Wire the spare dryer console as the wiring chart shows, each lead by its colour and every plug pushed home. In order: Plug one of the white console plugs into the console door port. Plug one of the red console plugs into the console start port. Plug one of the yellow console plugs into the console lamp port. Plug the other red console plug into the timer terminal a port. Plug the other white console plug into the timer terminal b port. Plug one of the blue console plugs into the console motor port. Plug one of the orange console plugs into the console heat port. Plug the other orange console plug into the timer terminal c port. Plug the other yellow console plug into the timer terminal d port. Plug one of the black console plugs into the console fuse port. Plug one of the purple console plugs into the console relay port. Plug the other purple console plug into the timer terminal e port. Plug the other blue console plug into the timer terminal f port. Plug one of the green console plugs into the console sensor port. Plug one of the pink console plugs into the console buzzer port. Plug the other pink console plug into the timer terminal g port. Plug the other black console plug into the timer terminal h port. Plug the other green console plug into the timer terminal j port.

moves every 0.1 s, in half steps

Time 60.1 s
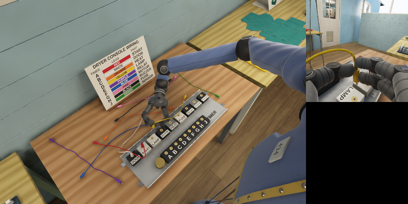C554 R495726376482510402402499518002t500485659i515505660m485513661e612659446

R477570460488506480500
R493568485494502491500
R499554494
R502530498502502500500
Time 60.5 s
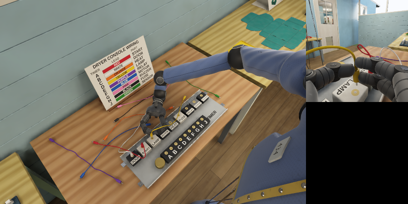C554 R493739373481507402402507519002t500485659i515505660m485513661e604668441

hold
R502498498
hold
Ri500495497
